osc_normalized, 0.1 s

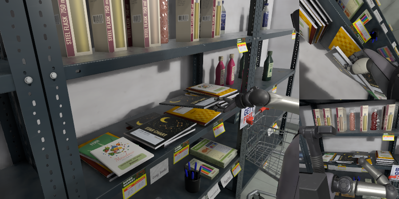R 487 -280 121, 97 -1 24, 24 0 -97, 5, tips 14 40 102, 17 57 104, 4 58 104, -10 56 102. Base. Camera 26 596 459, 68 -65 -32, -70 -71 -5

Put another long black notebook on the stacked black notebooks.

[0.029, 0.139, -0.001, 0.000, -0.007, 0.005, 1.00, 0.000, 0.000, 0.000, 0.000, 0.000, 0.000, 0.000, 0.000, 0.000, 0.000, 0.000, 0.000, 0.000, 0.000, 0.000]
